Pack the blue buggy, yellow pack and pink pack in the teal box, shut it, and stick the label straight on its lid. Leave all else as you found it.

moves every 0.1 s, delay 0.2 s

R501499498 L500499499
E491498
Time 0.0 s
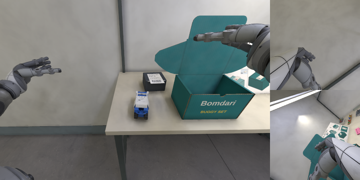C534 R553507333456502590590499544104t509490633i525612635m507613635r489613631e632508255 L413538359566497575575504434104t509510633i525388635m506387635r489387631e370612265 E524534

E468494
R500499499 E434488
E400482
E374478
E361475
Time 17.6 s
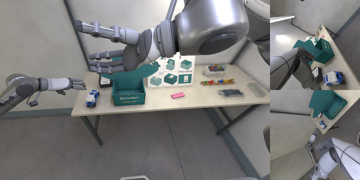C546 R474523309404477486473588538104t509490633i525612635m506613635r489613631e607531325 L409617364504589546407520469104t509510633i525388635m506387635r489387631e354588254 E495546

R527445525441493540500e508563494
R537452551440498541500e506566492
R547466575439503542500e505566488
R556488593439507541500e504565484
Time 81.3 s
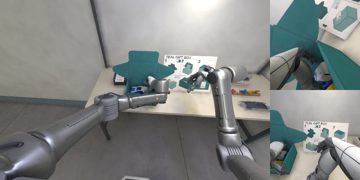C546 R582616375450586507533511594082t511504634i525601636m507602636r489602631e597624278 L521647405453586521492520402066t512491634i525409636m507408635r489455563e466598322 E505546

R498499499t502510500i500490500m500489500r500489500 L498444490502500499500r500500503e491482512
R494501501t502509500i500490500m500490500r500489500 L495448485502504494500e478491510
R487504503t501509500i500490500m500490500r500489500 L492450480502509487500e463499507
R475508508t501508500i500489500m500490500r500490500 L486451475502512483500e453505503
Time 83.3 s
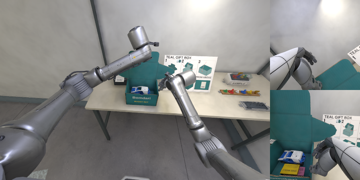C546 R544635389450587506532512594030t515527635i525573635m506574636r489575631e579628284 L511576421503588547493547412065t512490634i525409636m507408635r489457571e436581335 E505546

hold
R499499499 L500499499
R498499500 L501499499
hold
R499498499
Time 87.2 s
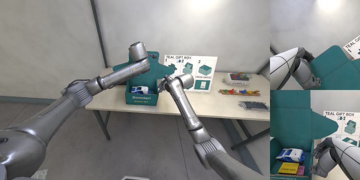C546 R544640391450587506532512594030t515527633i525573635m506574636r489575631e578628283 L511592422503588547494547412044t514480634i525419636m507420635r489421631e435589332 E505546

Rt500510499i499494499m500497499 Lt501495500i500506500m500505500r500505500
Rt500510498 Lt501495500i500506500m500505500r500505500
Rt500499501i500504501m500502501 Lt501495500i500506500m500505500r500505500
Rt499495502m500503501 Lt501495500i500506500m500505500r500505500
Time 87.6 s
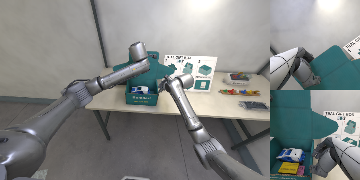C546 R544640390450587506532512594025t515529633i525569635m506572635r489575631e578629283 L511592422503588547494547412032t514475634i525427636m506426635r489427631e435589332 E505546

Rt499494502i501505501 Lt501495500i500506500m500505500r500505500
Rt499493502i501503500 Lt501495500i500506500m500505500r500505500
Rt499493501i500501500 Lt501495500i500507500m500505500r500505500
Rt499492501 Lt501495500i500507499m500505500r500505500
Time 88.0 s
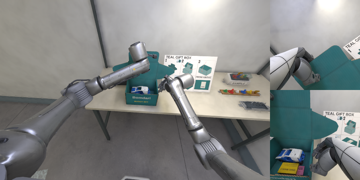C546 R544640390450587506532512594026t515531634i525573635m506573635r489575631e578628283 L511592422503588547494547412018t515468634i525435636m506433635r489434631e435589331 E505546

Lt501495500i500507499m500505500r500505500
Rt498491502 Lt501495500i500502500m500505500r500506500
Lt500500499m500505500
Rt498491502 Lt501495498i499503499m500501499r500505500
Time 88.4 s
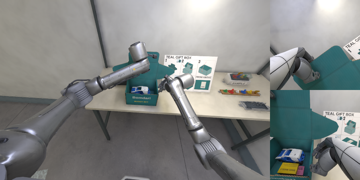C546 R544640390450587506532512594027t515531634i525574635m506574635r489575631e578628283 L511592422503588547494547412006t516463635i525443636m506439636r489440632e435589331 E505546

Rt498491501 Lt501487496i498508497m500501498r500503499
Lt502479493i498511495m500502497r500504498
Lt502478492m500503498r500505498
L499499498502500499500t502480493r500504498
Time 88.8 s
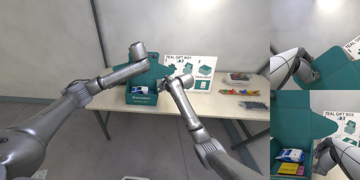C546 R544640391450587506532512594029t515529634i525574635m506574635r489575631e578628283 L511592422503588547493547412002t516462634i524445635m506443634r489444632e435589331 E505546

L499499496505500499500t502481493r500505498
Rt499492501 L499500492510500499500t501481493
L499502488516500499500t501481493
L498504484521500498500t501481493
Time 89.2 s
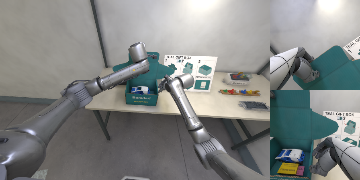C546 R544640391450587506532512594030t515528634i525574635m506574635r489575631e578628283 L511592421504587549494549413000t517461634i525446635m507444633r489444632e434590331 E505546

L498506482524500498500t501481493e486527482
L498508481526500498500t501481493e487526481
L498510480527500498500t501481493r500506497e489525480
L498513479527500498500t501481493e491523481
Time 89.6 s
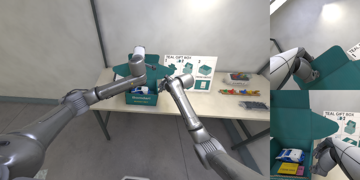C546 R544640391450587506532512594031t515527634i525574635m506574635r489575631e578628283 L510592416505572570495570429000t517461634i525445635m507444633r489444632e430599325 E505546

L498516479527500499500t501481493i498508497
L498519482526500499500t501481493
L499524486525501498500t501482494
R498503499 L499527491524501498500t500483494i497510496m499504499
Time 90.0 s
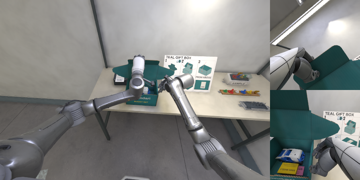C546 R544641391450587506532512594031t515527634i525574635m506574635r489575631e578629283 L509596409506542591498591458000t517460634i525445635m507444634r489444632e425609318 E505546

L500528496522501499500t500486495i497512495m499505498r500508496
L500525500518500499500t500487495
Rt499494500 L501519502512500499500t500486495
L500512502507500499500t500485494r500505498
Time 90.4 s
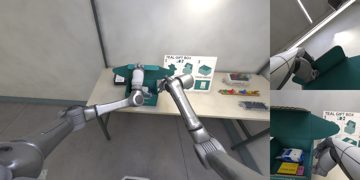C546 R544641391451587506532512594031t515527634i525574635m506574635r489575631e578629284 L509603405507509599499600491000t517457633i525443636m506443634r489443632e427612316 E505546

L500506501t500485494r500504498
Lt499484494i497511495
Rt499496501 Lt499485494i497512495
Lt499485494
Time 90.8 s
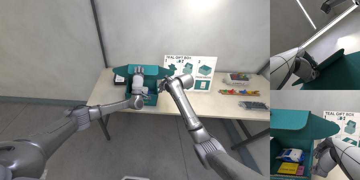C546 R544641391451587506532512594031t515526634i525574635m506574635r489575631e578629284 L509607406507495600501600505000t517459634i525444635m506443634r488444631e432612316 E505546

Lt499492497i499506498m500502499r500502499
Lt500500501i501500500m500501500r500501500
Rt499496501 Lt500501500m500499500r500499500
Li500500499
Rt499497501 Lt500501499i499500499m500500499r500500499
Lt500502500m500500499r500500499
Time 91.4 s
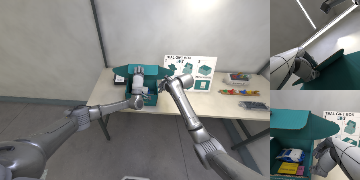C546 R544641391451587506532512594031t515526634i525574635m506574635r489575631e578628284 L509607406507496600501600504002t517460634i526441636m506441635r488442632e432612316 E505546

Lt499505500i499497499m500497499r500496499
Rt500498501 Li499494499m500495500r500491500
Li500495499m500495500r501493499
Li500497499m500497500r501495499
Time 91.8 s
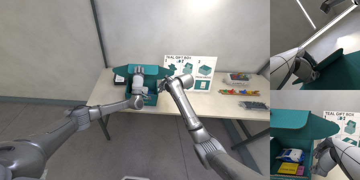C546 R544641391450587506532512594031t515526634i525574635m506574635r489575631e578628284 L509607406507496600501600504008t517462634i525438636m506438634r488439631e432612316 E505546

Lt500500501r501499500
Li500502500m501501500
Rt500498500 Lm501503500r500502500
Li500504500
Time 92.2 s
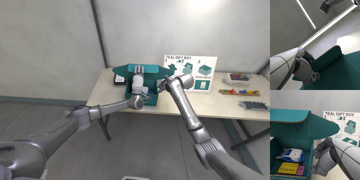C546 R544641391450587506532512594031t515527635i525574635m506574635r489575631e578628284 L509607406507496600501600504018t516465634i525431635m506431635r489431631e432613316 E505546

Li500504500m500504500r499503500
R498499499t499497500i500501500m500502500r500502500 L499500496t499505500i500499500m500499500r499497500
R499493499 L499498490t499508499i500495499m499494499r500493499
R501482499t499496501i500501500 L496494480t499509500i499492499m499492499r500492499
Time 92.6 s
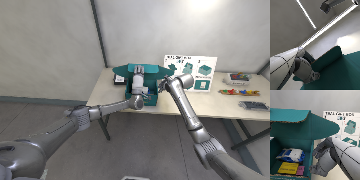C546 R544641391451587506532512594031t515527634i525574635m506574636r489575631e578628284 L509607406507496600501600504017t516465635i525432636m507432636r489432632e432613316 E505546

R503469498501499500500t500499500 L493488470i499493499m499493499r500495500e479503494
R506459501502497502500t500502500 L489485464m500496499
R510452506503495504500 L486484464i501500500m501500500
R515450513504494505500 L486485471498500498500i501502501m500502501r500501500
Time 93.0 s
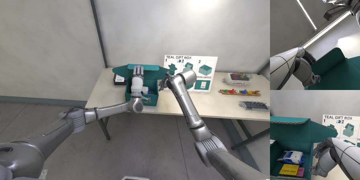C546 R545632390450587506531511594036t514524635i525575635m506576636r489577631e579627285 L508604396507497600500600503035t514474634i524423635m506422635r488423631e427614313 E505546

R518450518505493506500 L489488481493500494500
R522452523506492507500 L490488489487500489500
R525456527506491508500 L489486493480500484500
R527466531506491507500 L484482497476501483500e495508488
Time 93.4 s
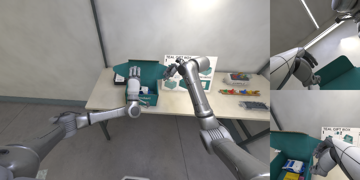C546 R551612396443582506522507597034t514526635i525575635m506576636r489577631e585619293 L503599386508504600506600495035t514475635i525424636m506424636r488424631e418616309 E505546

R528477535506492507500 L479478503473503484500e489501493
R525492534505494506500 L471476513472506488500e479490501
R518507530 L464477524472510495500e467477510
R509515522 L460480533473512502500e457461518
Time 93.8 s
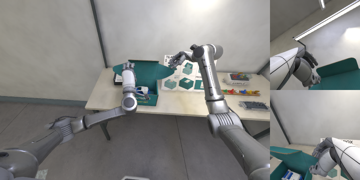C546 R561600410435575504508502600034t514526635i525575635m506576636r489577631e591606303 L496594387516537592526588460035t514475635i525424636m506424636r488424631e414619304 E505546

R500517513 L459485539474512507500e454447522
R497513505 L460493543474512509500e457439522
R498507501 L461501544474512509500e464437521
L464509544473511505500e474441519
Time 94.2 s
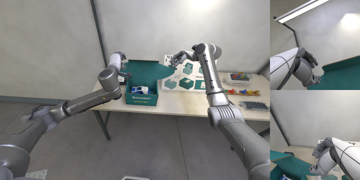C546 R565605418433574504507501600034t514526635i525575635m506576636r489577631e591600308 L481589400526569567514567427035t514475635i525424636m506424636r488424631e399605309 E505546

R500500498 L467516543471510499500
L471521540471509491500
L476523533474508485500
L483521524478506480500
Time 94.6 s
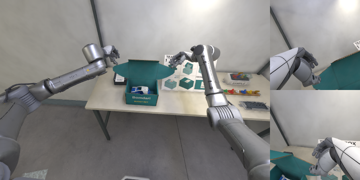C546 R565606418433574505507500600034t514526635i525575635m506576636r489577631e590600308 L468596417532590531497533406035t514475635i525424636m506424636r488424631e387582317 E505546

L489518516482504477500
L494513509487502479500
L497508504492501485500
L500503501496500491500
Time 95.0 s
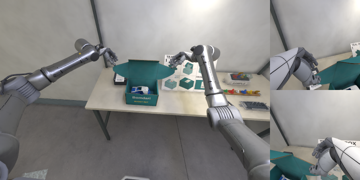C546 R565606418433574505507500600034t514526635i525575635m506576636r489577631e590600307 L464605424558582500493504400035t514475635i525424636m506424636r488424631e388574320 E505546

hold
L500499499
hold
hold
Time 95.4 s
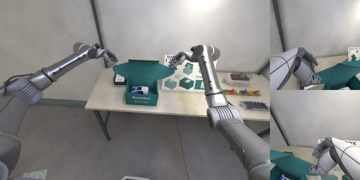C546 R565606418433574505507500600034t514526635i525575635m506576636r489577631e590600307 L464606425567574495493500400035t514475635i525424636m506424636r488424631e390575321 E505546

R497502499t501505500i500496500m500496500r500497500 L503502499500500500500t501495500i500505500m500504500r500503500
R495505498t501507500i500495500m500495500r500496500 L507506499t501494500i500507500m500506500r500505500
R492509497i500495500m500494500r500496500 L511509499500501500500t501494500i500507500m500506500
R491511497501501500500t501505500i500495500m500494500r500496500 L512510499t501495500i500507500m500506500r500505500
R490512498t501505500i500495500m500494500r500496500 L513511498t501495500i500507500m500506500r500505500
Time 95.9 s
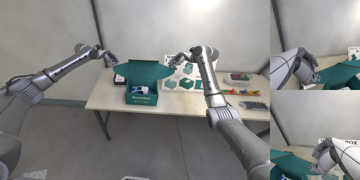C546 R563608418433574505507500600024t515531635i525571636m506571636r489573631e590601307 L466608426567574495493500400025t515470635i525429636m506429636r488427631e391576321 E505546

R490511499t501505500i500494500m500494500r500496500 L512511498t501495500i500507500m500506500r500505500
R491509499t501505500i500494500m500494500r500496500 L511510498t501495500i500507500m500506500r500505500
R493507499t501505500i500494500m500494500r500496500 L509508498t501495500i500507500m500506500r500505500
R496504499t501505500i500494500m500494500r500496500 L505505498t501495500i499506499m500506499r500505500
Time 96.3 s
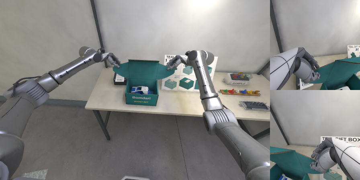C546 R559613418433574506508499600011t516537635i525564636m506564636r489568631e587604306 L471613426567574494492500400010t516464635i525438636m506436636r488434631e394579322 E505546

R498501498t501505500i500494500m500494500r500496500 Lt501495500m500506499r500505500
Rt500502500m500498500r500495500 Lt500499499m500501499r500505500
Rt501509497i499495498m500498498r500493500 Lt501490497i499507498m500502499r500507500
Rt502519492i498492495m500495496r500491500 L500499498t502481493i498512496m500504498r500508500
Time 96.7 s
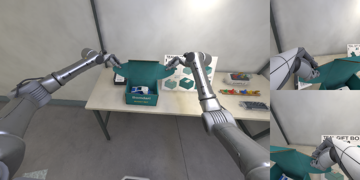C546 R558614418433574506508499600000t517541635i525558636m507557636r489563631e586605305 L472615425567574494492500400000t517460635i525443636m506443636r488440631e395580322 E505546

R500499499500501500500t503525489i497488494m499493496 Lt503475490i497515494m500506497r500505498
R500499497500503500500t502523490r500496498 L500499496500497500500t502476490r500505498
R500499494500507501500t502523490m499492496r500495498 L500499494500493500500t503475489i496515493m500506497
R499499489500513501500t502523491i499487495 L500499489500487499500t502475490i496515494
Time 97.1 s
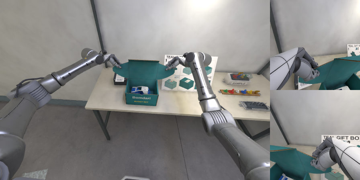C546 R558615418434574506509499600000t517543634i524557635m506557635r489557632e586606305 L472615425567574495492500400000t517458634i526445636m506444635r488445632e395580322 E505546

R498499486500519501500t502523491m500493497r500496498 L501499485500482498500t502476490
R496499484500523502500t502523490r500495498 L503500482500478498500t502475490m499505498r501505498
R494499484501524503500t502523490i497489495 L505500482501476498500t503475490
R492500484501525503500t502524490r500495498e479522481 L507500482501475497500t503475489
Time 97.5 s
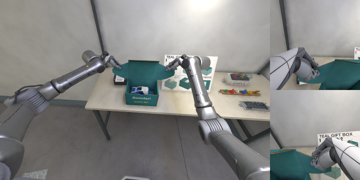C546 R557615414436574520529500596000t517543634i526556635m506557635r489557632e583613300 L472615422567574508512500401000t517459635i527446636m507444635r488444632e392586318 E505546

R490500484500525503500t502523490r500494497e487516483 L509500483500475496500t503475489r500506497e521534489
R487500484500525505500t502523490e491512487 L512500483499475494500t503475489e526531492
R485500485500525507500t502523490r500495498e490510490 L514500482499475493500t503475490e530529494
R483500486500524509500t502523490i497488495r500497499e489507493 L516500483499475492500t503475490r500505498e534528495
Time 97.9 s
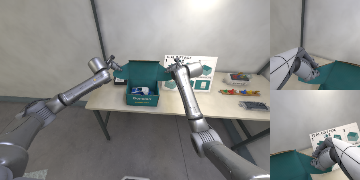C546 R555615409444571542560500580000t517543634i525557635m506557635r489557631e576623291 L473615416563571531546499411000t517459634i527446636m506444635r489444632e396600312 E505546

R481500487501523510500t502523490e489505496 L518500484500476491500t503475490m500504498e539526497
R478500489501522511500t501523490e488503499 L522501485500477489500t503474489e542524497
R476501491502521512500t501523490i498486494e486500502 L524501486500478488500t503474489
R475501493502519511500t501523490e485498505 L525501489501480488500t503474490
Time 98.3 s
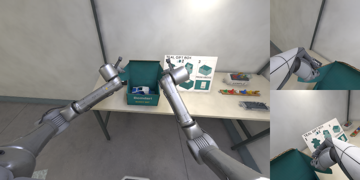C546 R549615405453565561583509555000t517543634i524558636m506557635r489555631e572627287 L479615411556565551572491432000t517459635i527446636m506445634r488445631e408612309 E505546

R476502494503516509500t501523490e487498505 L524502490502484490500t503474489i494516493m500503499
R481505491504510506500t501524490e498501500 L519505488503490494500t503474490
R486509487505503504500t501524490i498485494e510504493 L512508484504496497500t503474489i491518492
R490514483504499502500t501524490m500490496e519505489 L508513481504500498500t504474490m500505498
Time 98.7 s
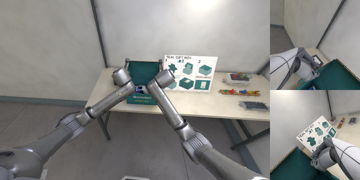C546 R541615402464557574593518531001t517542634i525560636m506559636r489555631e566627288 L486616407549556567586480453000t517459634i531444636m506443635r488445631e424619307 E505546

R491516481503497500500t501524490e521505487 L506516479504502499500t504474489i489519491
R492520481503497499500t501524490e516507484 L505520480503503500500t504475490i490520491
R493522483502498499500t501523490m499489495r500499500e509510482 L504523482503502501500
R494525485502499500500t501524490i495484493e504510482 L503525484503501501500
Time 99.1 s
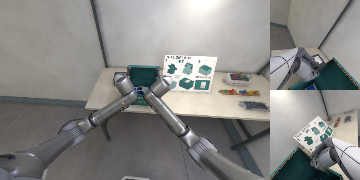C546 R539621396467552579595516528002t517542634i527560636m507560636r489554631e572630284 L486621400546552572588482456000t517459634i531443637m507442636r488445632e425624302 E505546

R494525488502499500500t501523490m499491495r500498499 L502526487502500501500
R495523491502499499500t501523490 L502525490501500500500
R497519495501499499500t501523491 L503520493501500500500
R498512498t501523491 L502513497
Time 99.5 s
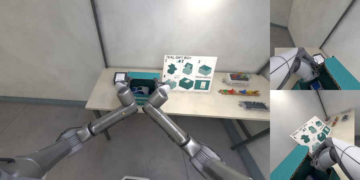C546 R538630390470549582595514527001t517542634i525561636m506559636r489553630e574634276 L486630395544549575589486457000t517459634i526442637m507443636r489446631e424629295 E505546

Rt501523491m500493497 L502506499
R498502500t501523490i497483493
R498501500499499500500t501523491
Rt501523491
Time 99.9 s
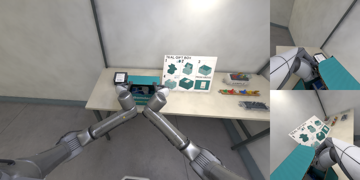C546 R538633389471548583596513527000t517543634i525560636m506558635r489552630e573635273 L486633394543548577590487458000t517459634i526443637m507443635r489447631e424631291 E505546

Rt501523491
Rt501517493i497488495m500495497 Lt504481493i496515494m499504498r500502499
Rt500506498i499496499m500498499 Lt501493498i498505498m500502499r500501500
Rt500499500i500501500m500501500 Lt500501500i499500500m500499500r500499500
Rr500501500 Li500499500
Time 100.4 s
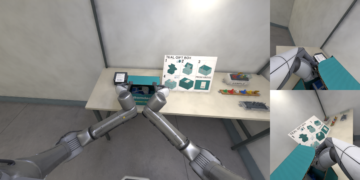C546 R538634389471548583596513526001t517542634i526560636m507558635r489552630e573636273 L486633394543548577590487458000t517459634i527443637m506443635r488447631e424632291 E505546

Rm500501500r500502500 Lm500499500r500499500
Rt500499500i500500499m500501500 Lt500500499i500500499m500499500r500498500
Rt500497500i500502500m500503500r500504500 Lt500503500i499498500m500496500r500496500
Rt499494499i499504499m500506500r500509501 Lt499507500i499491500m500492500r500491500
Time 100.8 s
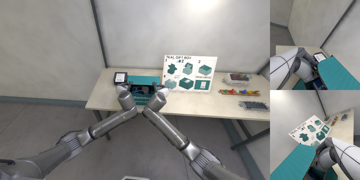C546 R538634389470549582595513527004t517541634i527563636m507559635r489553630e573635273 L487634393544548576589486457004t517461635i527440637m507442636r488445631e424631291 E505546

Rt499496500r500510501 Lt499506500i499490499r500491500
Ri498502499r500508501 Lt500502500i499493498m500497500r500493500
Rr500504501 L500499499t500499500i499500499
Ri498499500 Lt500498500i499504500
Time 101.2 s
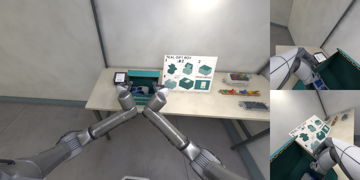C546 R538634389470549582595513527015t516536634i526567635m507565635r489563630e573635273 L487634393544548575589486456018t516467634i526431636m507434636r488436631e424631291 E505546

Li500504500
Ri500498500 Lt500499500
hold
R500499498t500498500i501500500m500502500r500502500 L499499498t500501500i500499500m500498500r500498500
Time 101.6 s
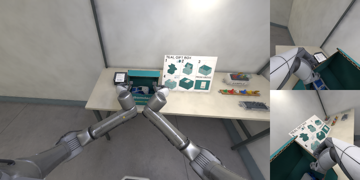C546 R538634389470549582595513527015t516535635i524568635m507566636r489566631e573635273 L487634394544548575589486456015t516465634i525434636m507434635r488434631e424631291 E505546

R502496494t499495500i500504500m500506500r500506500 L497496494t499505500i500495500m500495500r500494500
R505492488t499492500i500509500m500509500r500509500 L493492489t499507500i500493500m500492500r500492500
R510487480t498490500i500512499m500510500r500510500 L487487483m500494500e487501494
R516484473t498489500i500512500m500510500r500510500e516503485 L481484478i500497500e481501491
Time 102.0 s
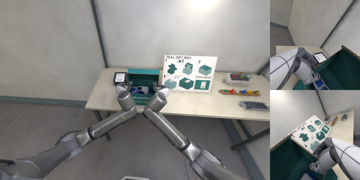C546 R538633388470549582595513527022t515532635i525570636m507570636r489570631e574636272 L486633392544548575589486457021t515468634i525431635m507431635r488430631e423632290 E505546

R521482471t498489499i500510500m500510500r500510500e520502483 L476482476e478501488
R524482473500499500500t498489500i500508501m500510500r500511500e521501483 L474482477e477500487
R522481479499496499500t498490500i500509500m500511500r500511500e522499488 L473484481499503502500e473496490
R518480485498492498500t498490500i500510500m500511500r500511500e525494495 L475486486498507504500e468492493
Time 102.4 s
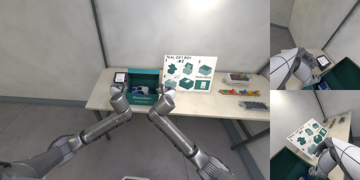C546 R545627378470549582595513528049t513518634i525585635m507583636r489583631e579637266 L478627384544548575589486456029t515472634i525426635m507426635r488425631e416632286 E505546

R508469494499487496500t498490500i500510500m500511500r500510500e529488507 L480489494496513506500e464485500
R499459500500483494500t498490500i500509500m500509500r500509500e530481519 L487492502494518508500e462477509
R491451506501481492500r500506500e527476529 L496496511492523511500e464470518
R485449510502480491500e523472535 L503500516492526512500e468465525
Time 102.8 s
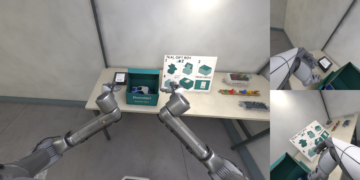C546 R550616373461551576591510540076t511505634i525598636m507597636r488598632e590635264 L469622380550554567583490446029t515472634i525426635m507426635r488425631e404629283 E505546

R480450514502480490500e518469540 L508503520491527513500e475462530
R476453517502481489500e513466543 L511506522491527513500e482461534
R472456519502481488500e508463546 L515508524491527512500e490460537
R468459522501481487500e504459548 L517511524491527512500
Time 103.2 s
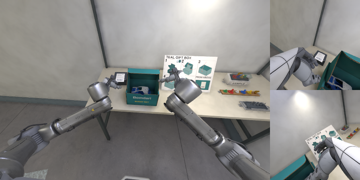C546 R543597378448556565577498564085t510500634i525601636m507601636r488602632e599624277 L471624386559570540560494421030t515472634i525426635m507426635r488425631e391616292 E505546

R465464525499481486500e498455549 L517513521492525512500
R461469527497481484500e492451549 L516515517493523511500
R457479529494481483500e484450548 L513514511494517508500
R454488531491481482500e477449546 L509511505496511505500
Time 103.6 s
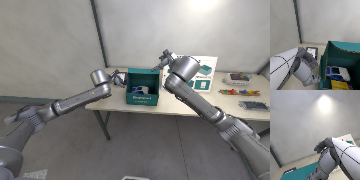C546 R530582387445567550556485582085t510500634i525601636m507601636r488602632e601608296 L478630393555583509529492405030t515472634i525426635m507426635r488425631e389601306 E505546

R454501531487482482500e469450543
R457511530483482483500 L501501499
R465521525481484486500
R475524520481486489500
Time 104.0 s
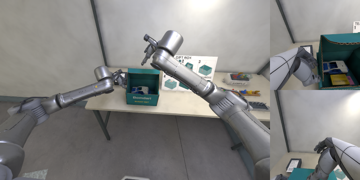C546 R512581398454586524528488595085t510500634i525601636m507601636r488602632e592587314 L481634395550587498517488402030t515472634i525426635m507426635r488425631e391595312 E505546

R486520512485490493500
R495512505490493497500
R500505500
hold
